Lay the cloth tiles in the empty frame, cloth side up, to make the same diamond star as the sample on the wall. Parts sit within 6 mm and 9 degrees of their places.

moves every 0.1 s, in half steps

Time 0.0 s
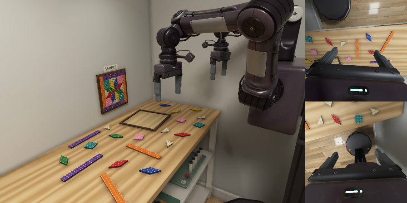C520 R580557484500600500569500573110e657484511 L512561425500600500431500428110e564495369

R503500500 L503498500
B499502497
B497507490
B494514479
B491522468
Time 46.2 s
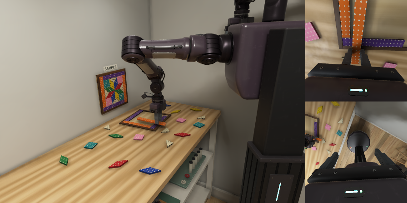C520 R608521502500600500600500493110e679448460 L504627508500600499552501585024e480518451

L522498615501496501500
L521500613500496500500
L519502612500496500500
L517506600501496501500
L517508582501496501500
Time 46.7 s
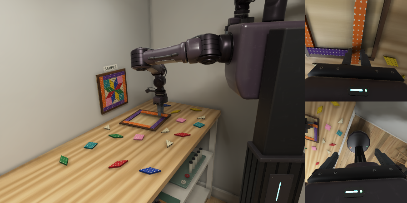C520 R608521502500600500600500493110e679448460 L509628539500600499548501587024e486531476

L511506557e527510551
L505504533e518504532
L502502514
hold
hold
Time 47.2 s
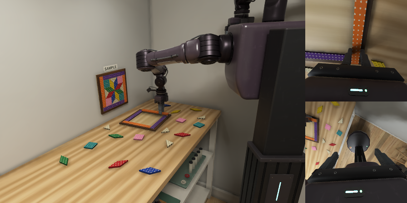C520 R608521502500600500600500493110e679448459 L511629549500600499547501588024e491533483

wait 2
L503496497
L503498497
L501500499
L501504499
L501508499
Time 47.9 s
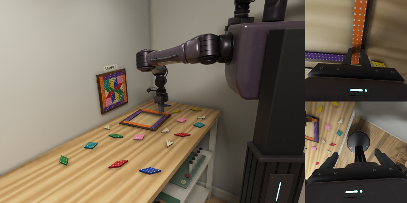C520 R608521502500600500600500493110e679448459 L511630549500600499548501588024e491533484

L501508499
hold
L504500499500500500510
L504500499500500500505
hold
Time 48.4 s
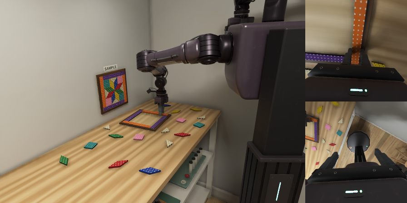C520 R608521502500600500600500493110e679448459 L511631549500600499547501588024e491534484

hold
hold
hold
hold
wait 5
L502496496
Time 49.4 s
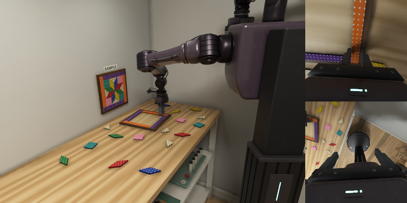C520 R608521502500600500600500493110e679448459 L511632549500600499547501588029e491534484

hold
hold
hold
L518488487500502500500
L537478472500506500530
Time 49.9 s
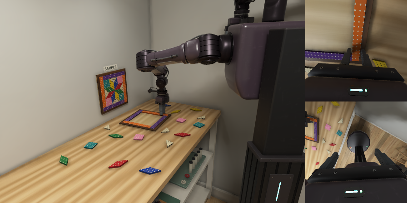C520 R608521502500600500600500493110e679448459 L514630547500600499548501587029e491533483

L558476456503510500500
L573482443500514500500
L579492438500516500500
L578502441500516500500
L571510447500514500500
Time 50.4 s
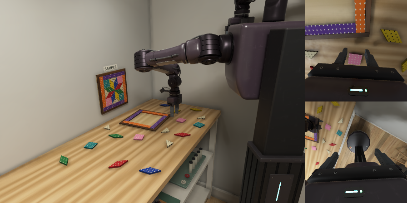C520 R608521502500600500600500493110e679448459 L533628532500600500560500580058e488533479

L559512455500512500500
L543510467499508499500
L527506479499504499500
L513502488500502500500
hold
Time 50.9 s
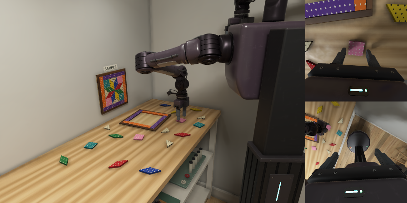C520 R608521502500600500600500493110e679448459 L541630526500600500564500577059e490535481

L501498499
hold
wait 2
L501508499
L500516500
L500516500
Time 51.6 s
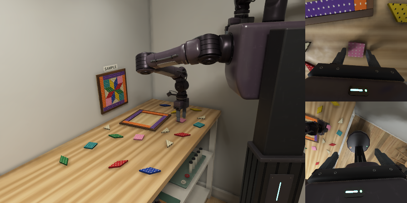C520 R608521502500600500600500493110e679448459 L541632526500600500564500577059e490536481

L501512499
hold
hold
L501498499500500500460
L501498499500500500460
L501498499500500500460
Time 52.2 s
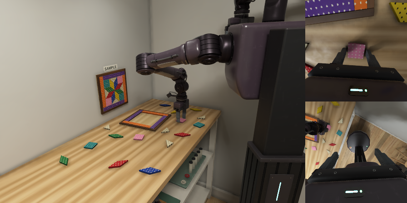C520 R608521502500600500600500493110e679448459 L541634526500600500564500577054e490536481

hold
L501498499500500500460
L501498499500500500490
L501496499500500500490
L497484497500500500490
L492472494
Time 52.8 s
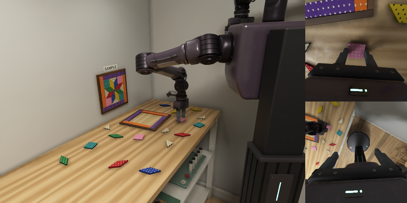C520 R608521502500600500600500493110e679448459 L540632526500600500564500577048e490536481

L472470490501496501500
L450474486501494501500
L426480480500492500500
L411486475500490500500
L405492475500488500500
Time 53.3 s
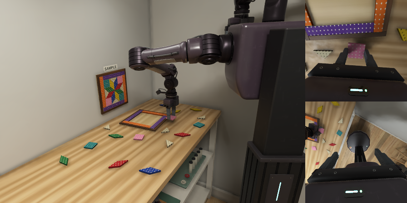C520 R608521502500600500600500493110e679448459 L522627522500600500558500581048e483529469

L405496475500488500500
L405500475500488500500
L408502475500488500500
L418506477500490500500
L432510481501492501500
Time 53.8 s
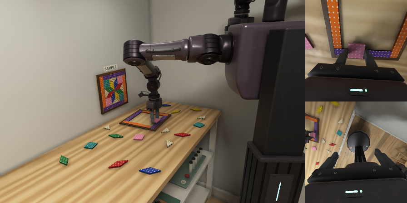C520 R608521502500600500600500493110e679448459 L497628516500600500549500587048e480521455

L450508486500494503500
L471504491500496500500
L488502495500498500500
hold
hold
hold
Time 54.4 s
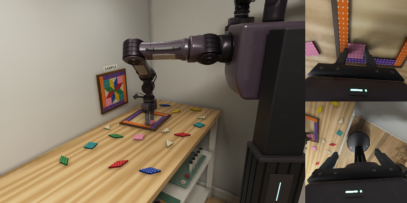C520 R608521502500600500600500493110e679448459 L491629514500600500547500588048e480519453

L503500500
L503504500
L503506497
L502508496
L503506495
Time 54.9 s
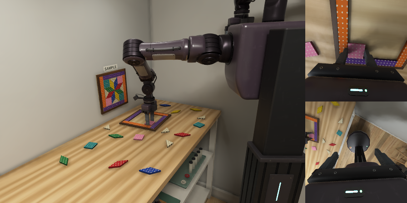C520 R608521502500600500600500493110e679448459 L491631514500600500547500588048e480520454

L503502492500500500510
L503498492500500500505
hold
hold
hold
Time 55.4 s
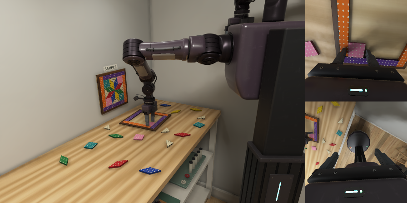C520 R608521502500600500600500493110e679448459 L492631513500600499547500588058e480520453

L501498499
hold
hold
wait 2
L484488485501488501500
L463478471501474501506
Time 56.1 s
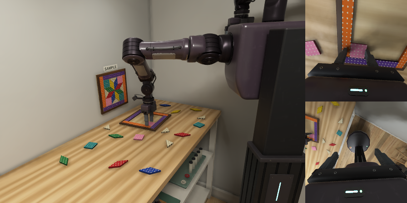C520 R608521502500600500600500493110e679448459 L489630511499600500541500591053e480519452

L437478454500458500500e497476455
L418482442500444500500
L409486437501438499500
L407492433500438500500
L409494434500438500500
